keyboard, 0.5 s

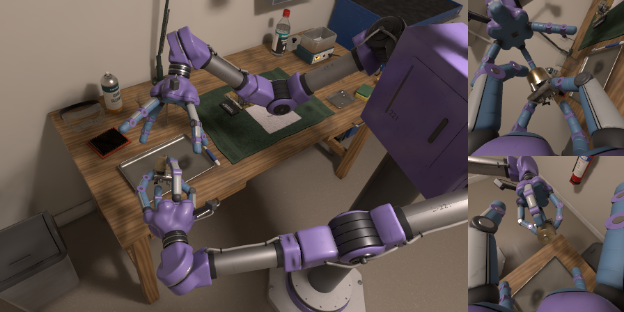R -113 677 631, -9 68 -73, -74 44 51, 195, tips 0 -111 179, 146 0 158, 0 110 179, -146 0 158. L -118 738 557, -26 0 96, 91 32 25, 38, tips 0 26 175, 60 0 179, 0 -32 179, -59 0 178. Camera 993, 8 75 66, 99 -10 0

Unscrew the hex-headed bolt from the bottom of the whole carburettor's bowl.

R> x22 thumb 0 16 0 middle -1 -16 -1 L> x15
